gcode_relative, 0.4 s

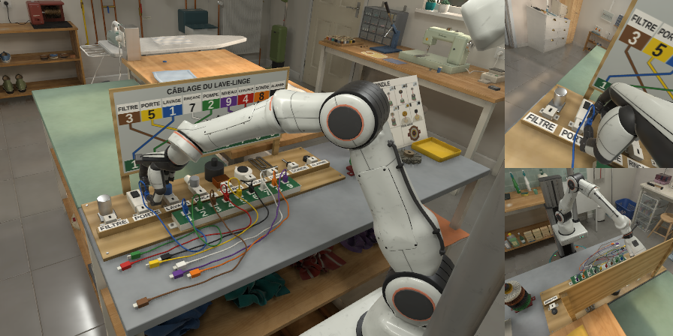R 723 309 72, 5 21 -98, 100 -4 5, 1, tips 23 51 155, 26 82 157, 9 64 88, -15 62 79, -32 60 72. Base. Camera -167 578 727, 70 -50 -51, -55 -83 6

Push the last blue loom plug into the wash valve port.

G91 G1 X14.7 Y10.5 Z-21.6 A-1.2 B0.2 C-1.0 S0.0
M100 (thumb) 0.0 4.9 -2.9
M100 (index) 1.6 -5.1 -3.1
M100 (middle) 0.0 0.0 1.3
M100 (ring) 0.2 -1.2 0.2
